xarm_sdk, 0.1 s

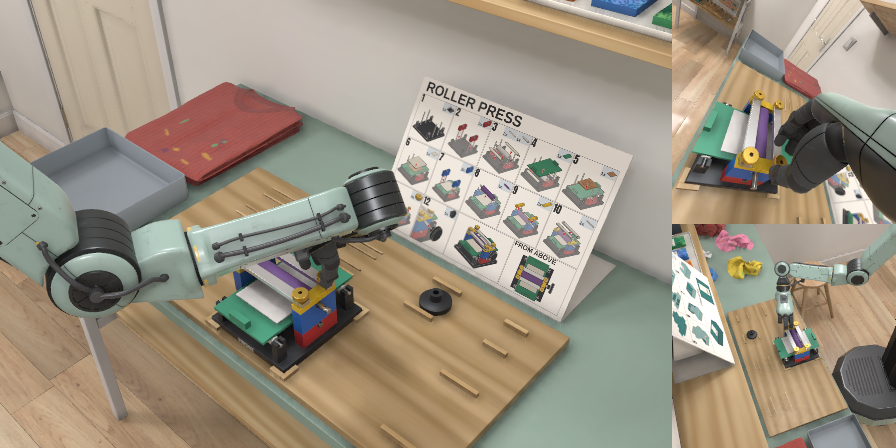R 600 19 168, 2 10 -99, 9 99 10, 28, tips 19 32 149, 31 80 150, 8 79 150, -13 48 79. Base. Camera 174 -765 965, 40 67 -62, 84 -54 -4
arm.set_servo_cartesian([600.2, 18.8, 168.2, 174.1, 0.4, 175.0])
arm.set_gripper_position(210)
arm.move_thumb(19.1, 32.1, 148.7)
arm.move_index(31.0, 79.8, 149.7)
arm.move_middle(7.7, 79.4, 149.9)
arm.move_ring(-13.3, 48.2, 79.3)
base.move(0.0, 0.0, 0.0)

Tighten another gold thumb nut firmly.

arm.set_servo_cartesian([606.2, 20.0, 168.0, 174.4, -0.2, 190.7])
arm.set_gripper_position(209)
arm.move_thumb(18.9, 31.8, 148.8)
arm.move_index(31.0, 80.1, 150.4)
arm.move_middle(7.7, 79.3, 149.9)
arm.move_ring(-13.3, 48.9, 79.0)
